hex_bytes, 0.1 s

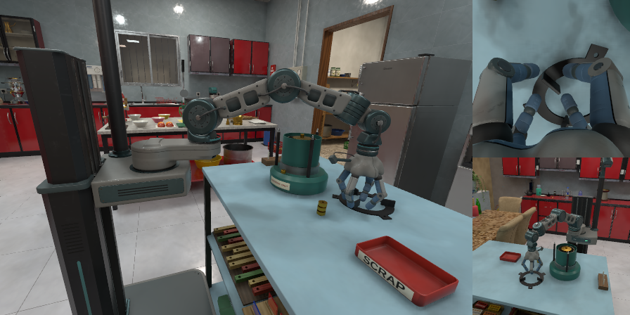R 411 342 669, 0 100 0, 82 0 58, 56, tips 0 -38 157, 37 0 157, 0 37 157, -38 0 157. Base. Camera 374, 1 29 96, 100 -2 0

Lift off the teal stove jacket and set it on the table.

80E802724800800800A74800800800800800800800800800800800800800800800
